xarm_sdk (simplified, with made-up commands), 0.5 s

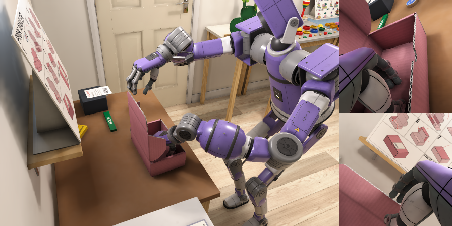R 655 -50 1068, 37 5 -93, 92 12 37, 29, tips 15 25 124, 24 69 126, 6 69 126, -10 41 66. L 598 30 817, 1 -1 -100, -51 86 -2, 29, tips 15 -28 123, 23 -71 125, 6 -72 125, -10 -41 65. Base. Camera 892 691 1538, -35 -73 -59, -91 41 2
right.set_servo_cartesian([655.2, -50.0, 1067.5, 158.2, 0.0, 97.7])
right.set_gripper_position(258)
right.move_thumb(15.3, 24.9, 124.4)
right.move_index(23.6, 69.2, 125.6)
right.move_middle(6.1, 68.9, 125.5)
right.move_ring(-9.9, 40.5, 66.4)
left.set_servo_cartesian([597.7, 30.0, 816.8, -179.1, -0.1, -149.6])
left.set_gripper_position(254)
left.move_thumb(15.1, -27.8, 123.0)
left.move_index(23.2, -71.0, 125.1)
left.move_middle(6.4, -71.8, 124.8)
left.move_ring(-9.8, -40.5, 64.9)
base.move(0.0, 0.0, 0.0)

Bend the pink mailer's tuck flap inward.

right.set_servo_cartesian([684.1, -41.8, 1040.5, 158.3, 0.0, 91.5])
right.set_gripper_position(261)
right.move_thumb(14.8, 24.5, 124.3)
right.move_index(23.6, 69.1, 125.6)
right.move_middle(5.9, 69.5, 125.7)
right.move_ring(-9.9, 40.5, 66.5)
left.set_servo_cartesian([595.0, 32.9, 804.5, -180.2, -0.2, -149.7])
left.set_gripper_position(308)
left.move_thumb(15.4, -22.0, 124.7)
left.move_index(24.0, -71.6, 124.8)
left.move_middle(6.4, -72.4, 125.0)
left.move_ring(-9.8, -40.5, 65.0)
base.move(0.0, 0.1, 0.0)
